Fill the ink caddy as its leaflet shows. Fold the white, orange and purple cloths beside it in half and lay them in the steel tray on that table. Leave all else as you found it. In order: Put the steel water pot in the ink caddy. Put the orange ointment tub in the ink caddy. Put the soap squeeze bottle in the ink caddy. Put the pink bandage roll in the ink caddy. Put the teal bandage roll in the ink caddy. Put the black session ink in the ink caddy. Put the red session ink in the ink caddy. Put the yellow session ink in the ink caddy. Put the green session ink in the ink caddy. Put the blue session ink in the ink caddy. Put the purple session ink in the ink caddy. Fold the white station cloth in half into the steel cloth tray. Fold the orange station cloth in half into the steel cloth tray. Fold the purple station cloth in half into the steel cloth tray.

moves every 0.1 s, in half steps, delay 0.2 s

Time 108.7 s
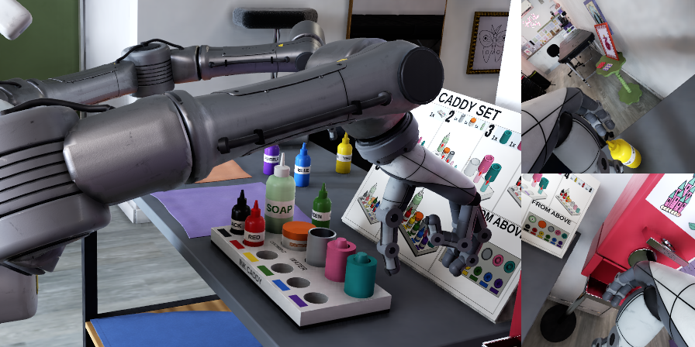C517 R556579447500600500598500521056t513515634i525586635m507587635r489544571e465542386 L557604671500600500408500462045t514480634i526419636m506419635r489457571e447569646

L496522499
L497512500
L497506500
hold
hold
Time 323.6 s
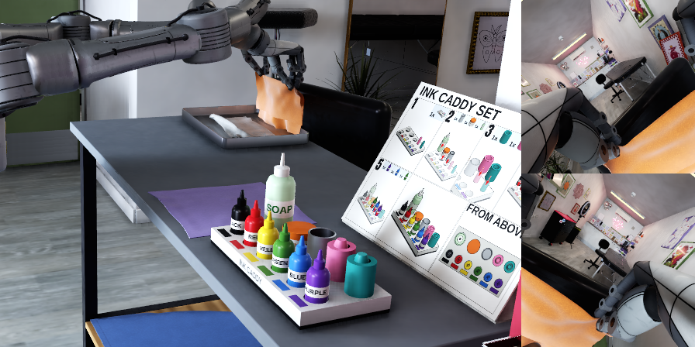C517 R528588740536591519580459544000t517540635i527552635m509553636r489547560e476546631 L507588783537591515415540465000t517460635i526447635m506449635r489453560e380567752

Rt503524491 Lt502478492
Rt503524491 Lt502478492
Rt503524491 Lt502478491
Rt503524491 Lt502478491
R498498496t503524491 L498498496t502478491
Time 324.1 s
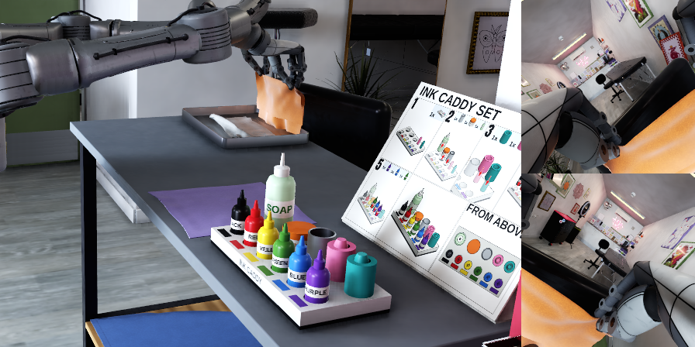C517 R528588740536591519580459544000t517540635i527552635m509553636r489547560e477546631 L507588783537591515416540465000t517460635i526447635m506449635r489453560e380567752

R492504494t503524491 L495504494t502478491
R487510490t503524491 L489510492t502478492
R484514491t503524491 L484514491t502478492
R484514491t503524491 L482514491t502478492
R484516488t503524491 L483514490t502478491
R484516488t503524491 L481516488501500498500t502478491
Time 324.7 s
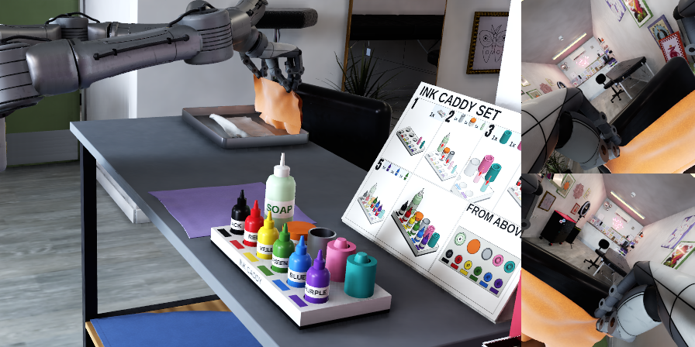C517 R526590739536591520580459544000t517540635i527552635m509553636r489547560e477546630 L506590782537591516416541465000t517460635i526447635m506449635r489453560e378569753

R484514488t503524491 L481516488t502478491
R481514488t503524491 L483516490t502478491
R481514488501500498500t503524491 L483514490t502478492
R483516490t503524491 L483514490t502478492
R483514490t503524491 L482514491501500498500t502478492
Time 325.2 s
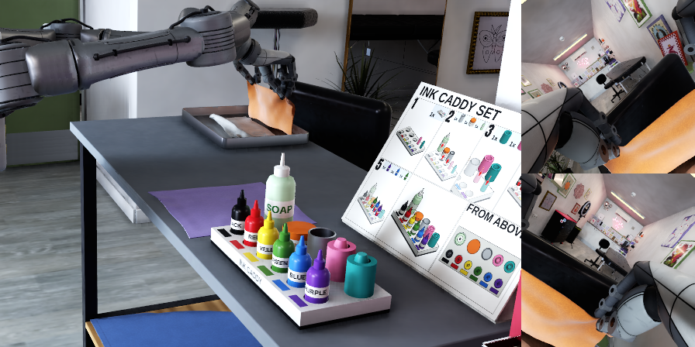C517 R522594737536591520580459544000t517540635i527552635m509553636r489547560e479547627 L501595780538591516416541465000t517460635i526447635m506449635r489453560e373573756

R481514488t503524491 L481514488t502478491
R481514488t503524491 L481514488t502478491
R483514490501500498500t503524491 L483516490t502478491
R483514490t503524491 L483514490t502478492
R481514488t503524491 L480516490498500499500t502478492
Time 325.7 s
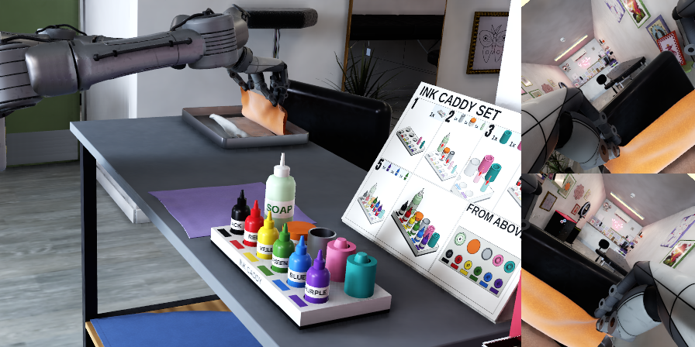C517 R518599734537591520580458543000t517540635i527552635m509553636r489547560e480548626 L497599777539591517416542465000t517460635i526447635m506449635r489453560e368577758

R481514488t503524491 L481514488500500497500t502478492
R481514488t503524491 L481514488t502478491
R483514490t503524491 L483514490t502478491
R484514488500500497500t503524491 L483514490t502478491
R482514487t503524491 L483514490t502478491
